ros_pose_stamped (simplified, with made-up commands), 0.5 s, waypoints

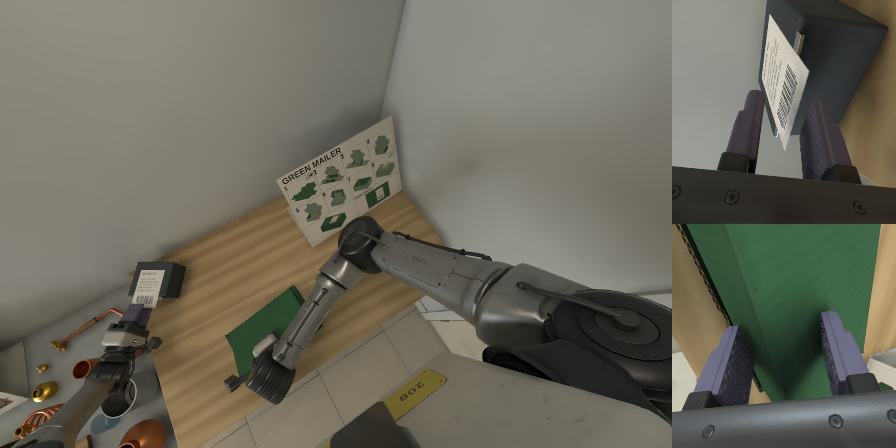R 236 140 923, 30 3 -95, 95 11 30, 53. L 540 462 865, 82 -51 -25, -21 13 -97, 30. Base. Head -31 69. Camera 208 -29 1655, 31 -19 -93, -52 -85 0
right_pose: {position: {x: 0.2365, y: 0.1399, z: 0.9230}, orientation: {x: 0.659, y: 0.736, z: 0.113, w: 0.102}}
right_gripper: {position: 0.0527}
left_pose: {position: {x: 0.5395, y: 0.4615, z: 0.8649}, orientation: {x: -0.384, y: 0.692, z: -0.534, w: 0.297}}
left_gripper: {position: 0.0303}
base: {forward: 0.0000, left: 0.0000, turn_left: 0.000}
head: {pan: -0.548, tilt: 1.201}

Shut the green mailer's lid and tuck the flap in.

right_pose: {position: {x: 0.2256, y: 0.1392, z: 0.8973}, orientation: {x: 0.646, y: 0.721, z: 0.185, w: 0.168}}
right_gripper: {position: 0.0522}
left_pose: {position: {x: 0.5482, y: 0.4558, z: 0.8645}, orientation: {x: -0.385, y: 0.693, z: -0.533, w: 0.296}}
base: {forward: 0.0001, left: -0.0001, turn_left: 0.000}
